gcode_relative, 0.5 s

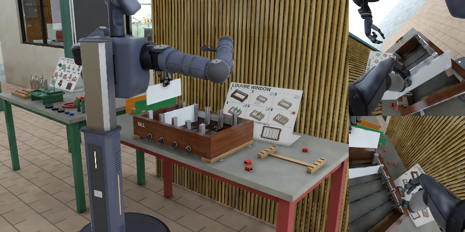R 340 -420 331, 0 0 -100, 96 30 0, 20, tips 16 29 124, 24 64 126, 6 65 125, -10 40 66, -21 39 59. L 360 -78 284, 1 -4 -100, 27 96 -4, 0, tips 15 -40 125, 23 -55 125, 5 -55 125, -10 -43 56, -22 -42 51. Base. Camera -1392 -1014 683, 86 43 -28, 44 -90 -1

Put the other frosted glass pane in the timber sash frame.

T1 G91 G1 X0.0 Y0.0 Z0.0 A0.0 B0.0 C0.0 S20.3
T2 G91 G1 X-1.3 Y-17.0 Z-10.0 A0.1 B0.0 C-1.0 S0.0
